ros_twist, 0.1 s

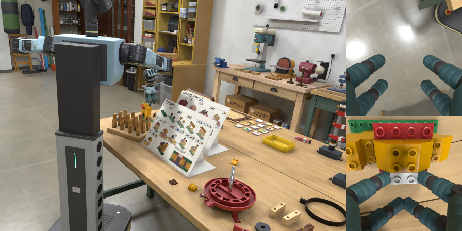R 575 -198 891, 9 -10 -99, 82 57 2, 25, tips 18 -21 130, 19 21 131, -19 4 125, -19 -6 126. L 418 349 1002, 0 0 -100, -92 -39 0, 45, tips 18 30 131, 19 -31 131, -19 -30 131, -19 30 131. Base. Camera -1368 -682 1501, 93 15 -33, 19 -98 7

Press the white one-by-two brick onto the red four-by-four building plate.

right_twist: {linear: {x: 0.002, y: 0.000, z: 0.010}, angular: {x: 0.00, y: 0.00, z: 0.00}}
right_gripper: {position: 0.029}
right_thumb: {thumb_x: -0.004, thumb_y: -0.025, thumb_z: 0.000}
right_index: {index_x: 0.000, index_y: 0.024, index_z: -0.004}
right_middle: {middle_x: 0.000, middle_y: 0.019, middle_z: 0.002}
right_ring: {ring_x: 0.000, ring_y: -0.028, ring_z: 0.002}
left_twist: {linear: {x: 0.011, y: -0.151, z: 0.009}, angular: {x: 0.04, y: 0.00, z: 0.09}}
left_gripper: {position: 0.045}
left_thumb: {thumb_x: 0.000, thumb_y: 0.000, thumb_z: 0.000}
left_index: {index_x: 0.000, index_y: 0.000, index_z: 0.000}
left_middle: {middle_x: 0.000, middle_y: 0.000, middle_z: 0.000}
left_ring: {ring_x: 0.000, ring_y: 0.000, ring_z: 0.000}
cmd_vel: {linear: {x: 0.000, y: 0.000}, angular: {z: 0.00}}
